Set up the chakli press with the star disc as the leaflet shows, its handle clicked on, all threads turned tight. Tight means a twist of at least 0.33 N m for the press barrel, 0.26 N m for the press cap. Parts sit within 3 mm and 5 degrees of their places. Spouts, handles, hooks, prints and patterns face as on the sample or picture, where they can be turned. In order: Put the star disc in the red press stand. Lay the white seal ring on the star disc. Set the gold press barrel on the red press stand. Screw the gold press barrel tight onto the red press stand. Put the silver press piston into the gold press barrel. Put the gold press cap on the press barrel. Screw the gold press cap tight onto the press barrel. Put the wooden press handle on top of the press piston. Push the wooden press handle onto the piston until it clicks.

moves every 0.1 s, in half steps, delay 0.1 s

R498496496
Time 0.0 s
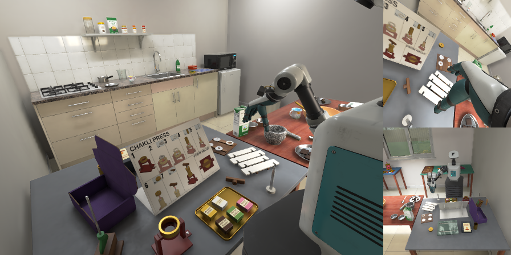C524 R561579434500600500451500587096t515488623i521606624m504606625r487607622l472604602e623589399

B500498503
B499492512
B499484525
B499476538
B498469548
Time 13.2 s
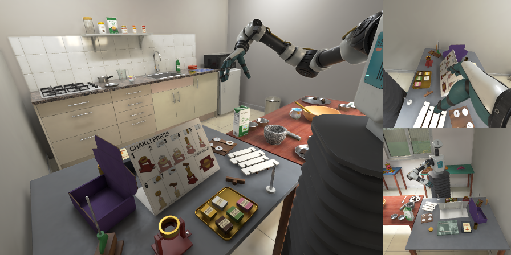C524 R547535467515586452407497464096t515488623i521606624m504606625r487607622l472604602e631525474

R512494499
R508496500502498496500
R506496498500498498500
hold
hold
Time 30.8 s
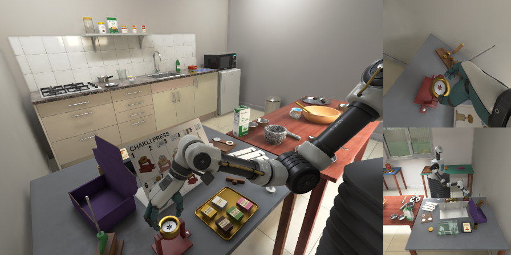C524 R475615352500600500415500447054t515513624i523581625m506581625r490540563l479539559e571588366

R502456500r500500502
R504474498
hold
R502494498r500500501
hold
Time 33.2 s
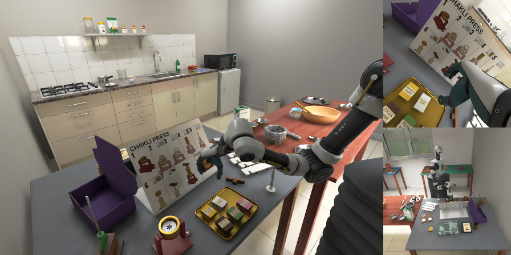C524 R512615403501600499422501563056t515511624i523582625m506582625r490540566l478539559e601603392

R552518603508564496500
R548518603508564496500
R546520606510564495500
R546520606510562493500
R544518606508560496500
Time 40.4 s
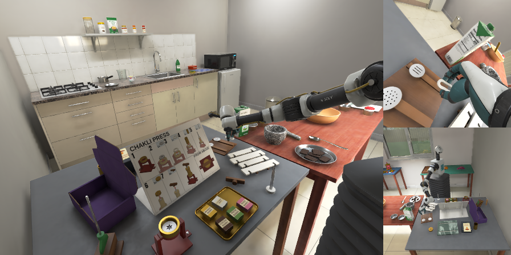C524 R549631507500600501550499587021t516527625i523563625m506564625r490541565l478539559e607566444

R455466388504480500500
R453468386504478500500
R453470386502478500500
R451470389502478500500
R451470389502478500500
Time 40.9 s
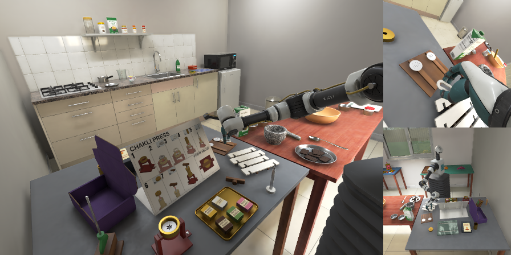C524 R539623482500600504534496594021t516527625i523563625m506563625r490541565l478539559e611566445

R451472389502476500500
R454474390502470500500
R454476390502464502500
R456478394500460502500
R456480396498454502500
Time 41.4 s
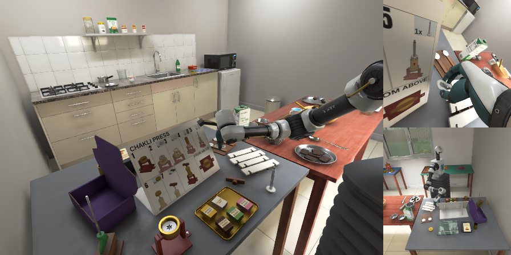C524 R527617455499600506512494599021t516527625i523563625m506563625r490541565l478539559e605584429

R456482396496446504500
R456484398494440504500
R458484400494436504500
R458484402494436504500
R458486400494434504500
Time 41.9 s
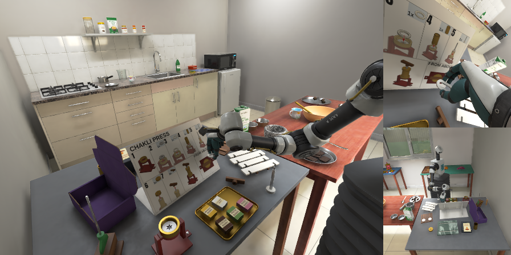C524 R517613433495600502472496596021t516527625i523563625m506563625r490541565l478539559e602594414

R456486398494436504500
R452488397494438504500
R452488397496442502500
R450490397500444500500
R448490395502444500500
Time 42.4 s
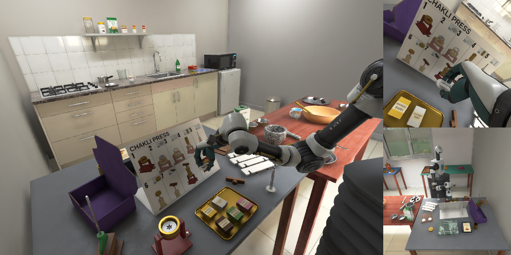C524 R504610406493600494424498565021t516527625i523563625m506563625r490541565l478539559e598600399

R446490393504448500500
R446492391504450500500
R446492391506452498500
R444492391506452498500
R442492389506452498500
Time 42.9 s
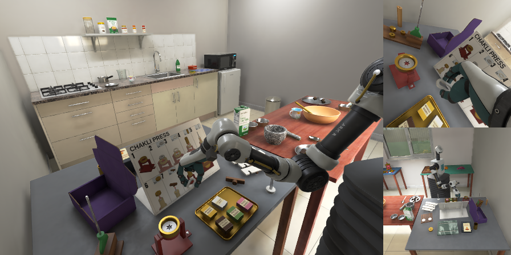C524 R491609380497600495403498526021t516527625i523563625m506563625r490541565l478539559e586599376

R446494395506456500500
R450494403506458500500
R461492418506466500500
R473492443504476500500
R486496467502486500500
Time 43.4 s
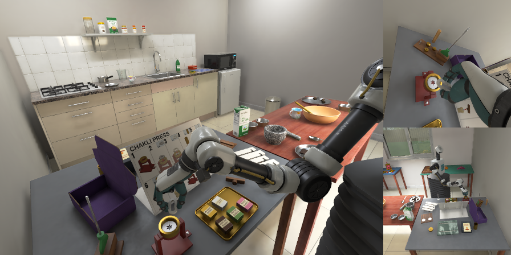C524 R478608355500600500401500489021t516527625i523563625m506563625r490541565l478539559e575590360

hold
hold
R502494500
hold
hold
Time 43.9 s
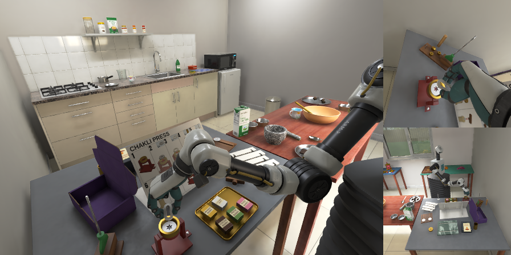C524 R476608351500600500401500483021t516527625i523563625m506563625r490541565l478539559e573588357

hold
hold
R502498502
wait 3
R502508498
R502522498
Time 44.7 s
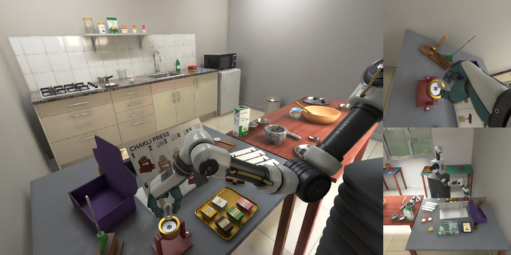C524 R475608352500600500401500483021t516527625i523563625m506563625r490541565l478539559e573588358

R502536498
R502540498
R502534498
R502524498
hold
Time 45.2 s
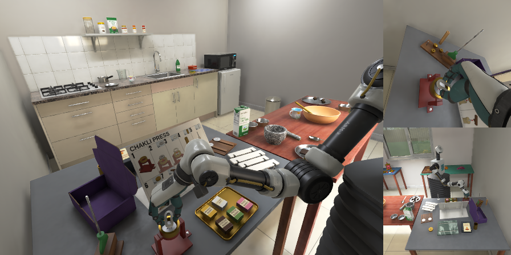C524 R475616352501600500401501483021t516527625i523563625m506563625r490541565l478539559e575590358

R502502500
hold
hold
R502496498
Rt499500500i500501501m500501501
Rt499494500i501508501m500508501r500500501l501500501
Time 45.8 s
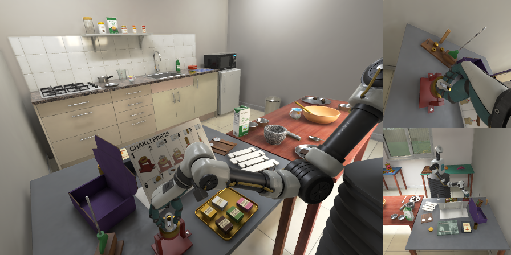C524 R475618352500600500401500483021t516527625i523563625m506564625r490541565l478539559e575590359

Rt500488500i500515500m500515500
Rt500487500i500516500m500516500
Rt500490500i500515500
Ri500506500
Rt500498500
